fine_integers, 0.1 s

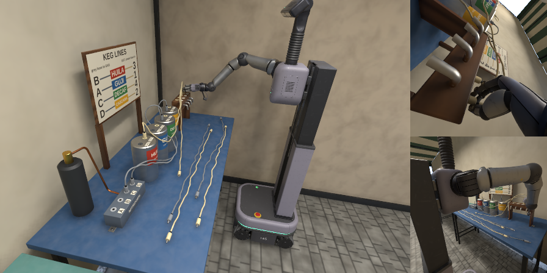R 705 -208 236, 96 -16 -24, 23 92 31, 10, tips 9 28 104, 21 50 106, 5 50 106, -8 35 50. Base. Camera 291 1314 726, 14 -87 -48, -98 -18 5
70516,-20782,23571,4374,17583,1181,1013,945,2763,10407,2079,5027,10552,472,5047,10571,-832,3482,4960,0,0,0

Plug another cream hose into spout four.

70366,-20683,23773,4375,17582,1194,2511,1345,1964,10407,2079,5827,10452,572,5847,10471,-832,3382,5560,-3,7,5
